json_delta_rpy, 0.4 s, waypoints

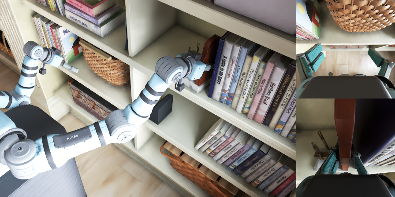R 658 -445 1052, 87 -8 -48, -9 -100 0, 18. L 537 210 752, 61 0 -79, 0 -100 0, 120. Camera -68 -784 1761, 51 42 -75, 63 -77 0

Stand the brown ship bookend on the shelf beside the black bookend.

{"right": {"position": {"x": -8.0, "y": 4.2, "z": 25.5}, "rotation": {"roll": 0.1, "pitch": -0.9, "yaw": -0.6}, "grip": 0.00}, "left": {"position": {"x": -1.5, "y": 0.8, "z": 0.9}}}
